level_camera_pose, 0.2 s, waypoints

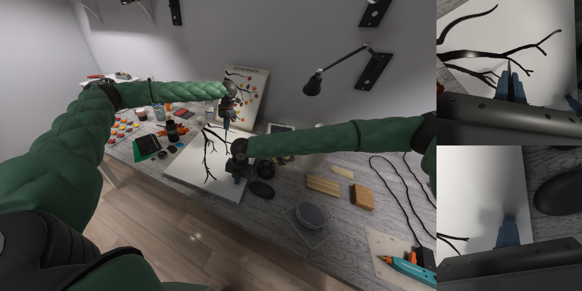R 89 603 430, 0 100 0, 91 0 -41, 0. L 45 490 717, -1 100 0, 50 0 -87, 7. Base. Head 21 41. Camera 1392, 0 66 75, 100 0 0
R522651357500600500591500459000 L511623429499600500550500413007 B500500500 E500500

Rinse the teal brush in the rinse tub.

R522652357500600500591500459000 L512623430500600499562500421000
